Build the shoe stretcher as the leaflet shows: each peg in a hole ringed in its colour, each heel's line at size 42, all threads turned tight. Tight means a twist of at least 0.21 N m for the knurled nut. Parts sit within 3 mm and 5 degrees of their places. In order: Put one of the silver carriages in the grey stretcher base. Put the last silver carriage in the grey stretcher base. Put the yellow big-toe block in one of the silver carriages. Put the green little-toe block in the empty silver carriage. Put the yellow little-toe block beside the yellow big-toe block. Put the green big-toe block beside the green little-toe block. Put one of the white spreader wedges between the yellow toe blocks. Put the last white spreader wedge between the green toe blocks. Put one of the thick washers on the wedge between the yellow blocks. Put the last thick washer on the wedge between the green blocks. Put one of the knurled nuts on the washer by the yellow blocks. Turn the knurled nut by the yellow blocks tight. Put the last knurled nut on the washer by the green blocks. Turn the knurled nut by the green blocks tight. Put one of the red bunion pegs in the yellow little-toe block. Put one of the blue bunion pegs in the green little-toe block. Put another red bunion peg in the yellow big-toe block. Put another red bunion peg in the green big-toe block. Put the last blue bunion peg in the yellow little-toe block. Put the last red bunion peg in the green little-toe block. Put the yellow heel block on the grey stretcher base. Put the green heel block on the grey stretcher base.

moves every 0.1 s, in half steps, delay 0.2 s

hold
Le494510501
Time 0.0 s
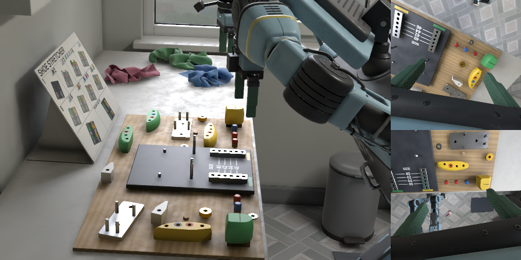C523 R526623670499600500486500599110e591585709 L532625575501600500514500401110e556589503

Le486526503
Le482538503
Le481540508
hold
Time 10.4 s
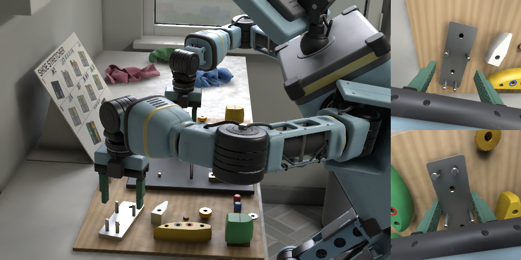C523 R496688687500600500600500494056e547623743 L463676549500600500596500473072e523619499

R496440478500482500490
R494430448500452500500 L500500500
R492436418500426500500e452466454
R491446400500410500500e439466439
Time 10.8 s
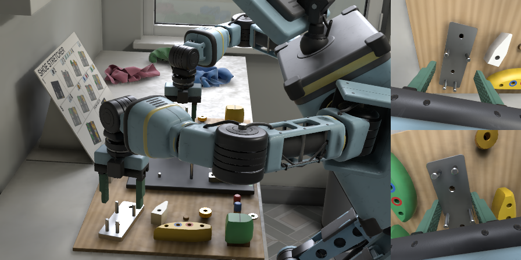C523 R495681685500600500600500500056e546620742 L463676549500600500596500473072e523619499

R489452394500404500500e438472431
R489460394500404500500e441478426
R489464394498404500500
R490472396498406500500
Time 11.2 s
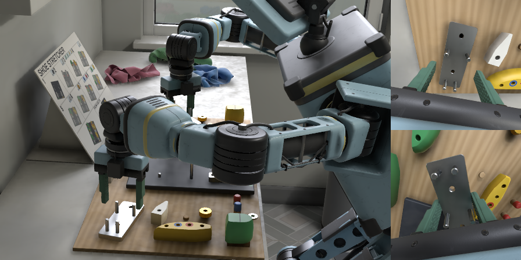C523 R493668662500600500575500566056e530613726 L463676549500600500596500473072e523619499

R490484406500414500500
R494504430500436500500
R496518458500462500500
R499516482498482500500e493504487
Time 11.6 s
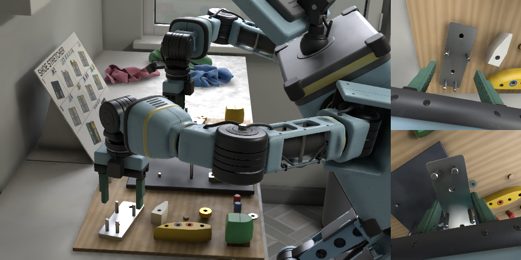C523 R491664641500600500518500598056e521613710 L463676549500600500596500473072e523619499

hold
hold
hold
R498506502 L498512500
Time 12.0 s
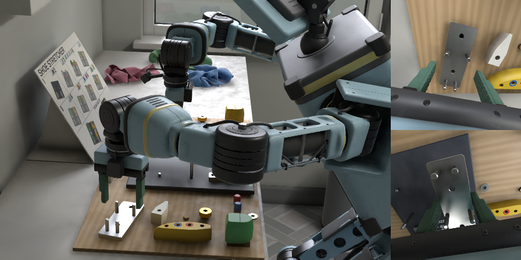C523 R490666637500600500506501600056e520613708 L463676549500600500596500473072e523619499

R498514502502500500500 L498524502
R500520502 L498534502
R500522500 L498536500
R500528500 L500534500
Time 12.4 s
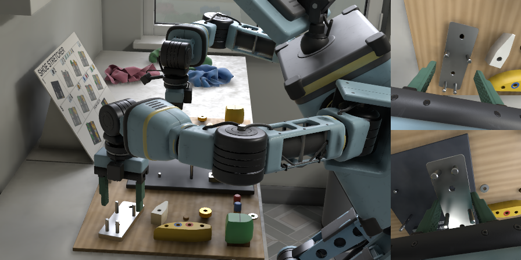C523 R490668637500600500506500600056e520614708 L463679549500600500596500473072e522620499

R500534500 L500528500
R502538500 L500522500
R502540500 L500516500
R500532500 L500508500
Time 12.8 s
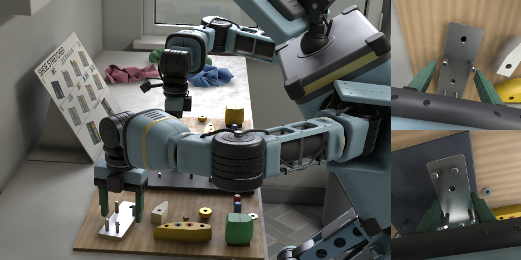C523 R490676637500600500506500600056e519619708 L463686549500600500596500473072e522624499

R500524500
R500518500
R500514500e500500502
R500508500
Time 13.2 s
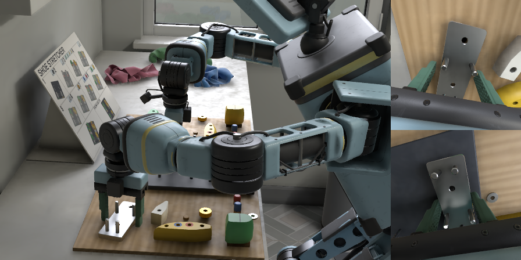C523 R490683637500600500506500600056e519622708 L463688549500600500596500473072e522624499

hold
hold
hold
R502504500500500500510 L500502500500500500460
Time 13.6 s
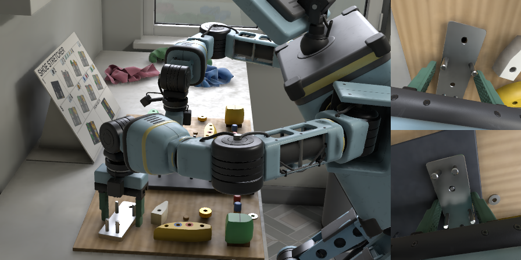C523 R490684637500600500506500600056e519622708 L463688549500600500596500473072e522625499

L500502500500500500460
L500500500500500500460
L500500500500500500490
R500494500 L502494502500500500490
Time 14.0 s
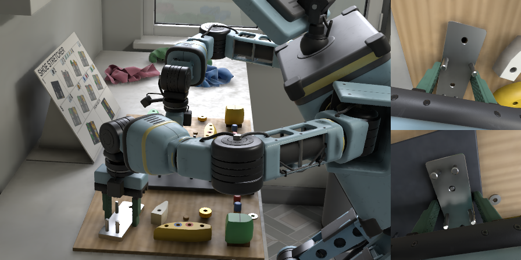C523 R490684637500600500506500600066e519622708 L463688549500600500596500473056e522625499

R498468500 L507472513500508500490
R500436502500498500500 L514448530500522500500
R508412509500488500500 L530440559500546500500
R516412521500474500490 L543444585500564500500e485470525
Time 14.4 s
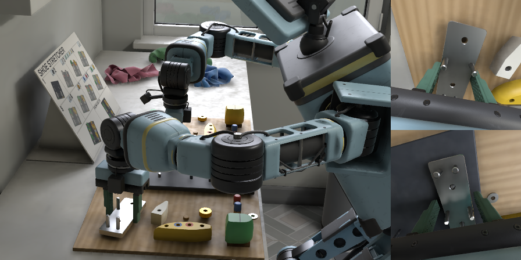C523 R490680637500600500506500600066e519621708 L464685551500600500595500469056e522624499

R533440542500444500500 L551450602500576500500e477470537
R549478562500416500500e535494564 L551456606500580500500e472474544
R559502572500404500500e543508573 L555462605500580498500e472478554
R559508572500402500500e547514572 L551458606500580500500
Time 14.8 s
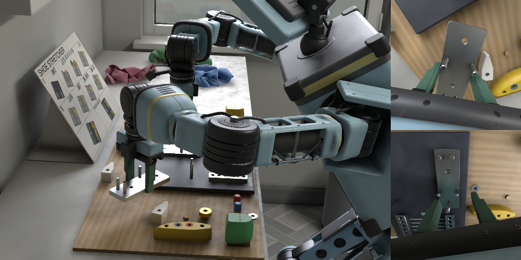C523 R497665646499600500467500594056e524614717 L475673572500600500563500422056e517617507

R559520572502402498500e548522570 L552470600500576500500
R556520568500404500500e556520567 L547476593500570500500
R553528563500410500500e557524562 L536494568500552498500
R546532556500422500500 L521506545502534500500
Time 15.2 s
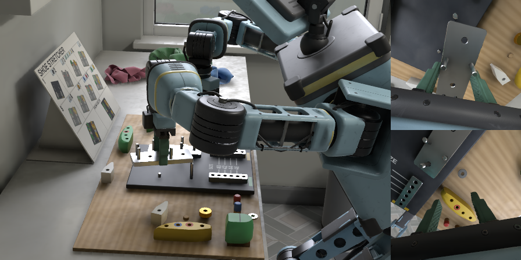C523 R510668661499600500413499549056e536618733 L486666594500600500511500401056e511613520

R532536539502446498500 L510508520502516500500
R520536520502468498500 L503504506
R508524509500486500500
hold
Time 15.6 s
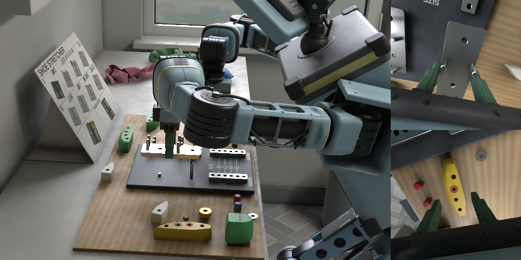C523 R517675670500600500400500508056e544623741 L489667600500600500495500400056e510613525

hold
hold
R500516500502500500500 L500506500
R500530500 L500514500
